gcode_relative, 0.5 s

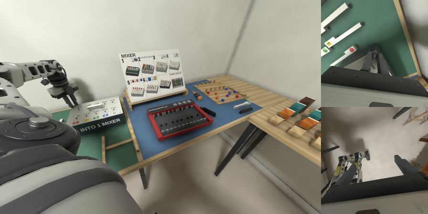R 294 -406 249, 0 0 -100, 0 -100 0, 110. L 166 760 98, 0 0 -100, 94 35 0, 17. Base. Head 40 37. Camera 106 56 458, 61 51 -61, 64 -77 0

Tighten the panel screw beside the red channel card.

T2 G91 G1 X0.3 Y0.4 Z0.0 A0.1 B-0.1 C60.5 S16.9
